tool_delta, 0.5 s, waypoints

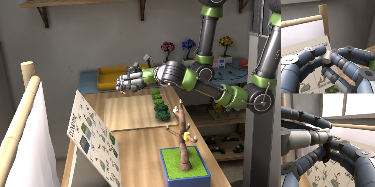R -100 449 1317, -44 -14 -89, -88 -14 46, 4, tips 0 -12 144, 12 9 146, -12 8 146. L -89 418 1311, -94 19 30, 33 18 92, 7, tips 0 12 144, 12 -12 146, -12 -13 146. Base. Camera 734, -2 34 94, 100 6 0

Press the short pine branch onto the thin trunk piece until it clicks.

R498500500500500500508t500495501i500505500m500505500 L499501500500500498493t500481490i500518492m500518492 B500500500
